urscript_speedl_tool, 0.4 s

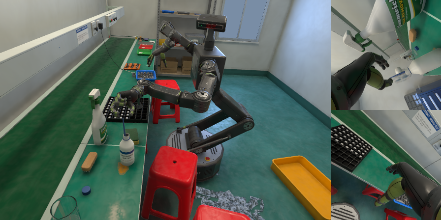R -27 445 1326, 0 100 0, -100 0 -2, 96, tips 15 -12 123, 21 106 124, 4 106 125, -13 107 122, -28 104 102. L -147 454 705, 22 10 -97, 97 4 22, 37, tips 15 -21 124, 24 -73 126, 7 -73 126, -9 -40 66, -21 -39 60. Camera 653, 3 52 86, 100 -6 0

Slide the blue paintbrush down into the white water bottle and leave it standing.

speedl(in_tool([-0.001, 0.000, 0.000, 0.00, 0.00, 0.00]), a=5) # right
rq_move(0) # right
set_thumb([0.000, 0.000, 0.000]) # right
set_index([0.000, 0.000, 0.000]) # right
set_middle([0.000, 0.000, 0.000]) # right
set_ring([0.000, 0.000, 0.000]) # right
set_little([0.000, 0.000, 0.000]) # right
speedl(in_tool([-0.041, -0.002, -0.092, 0.00, 0.00, 0.00]), a=5) # left
rq_move(157) # left
set_thumb([0.000, 0.000, 0.000]) # left
set_index([0.000, 0.000, 0.000]) # left
set_middle([0.000, 0.000, 0.000]) # left
set_ring([0.000, 0.000, 0.000]) # left
set_little([0.000, 0.000, 0.000]) # left
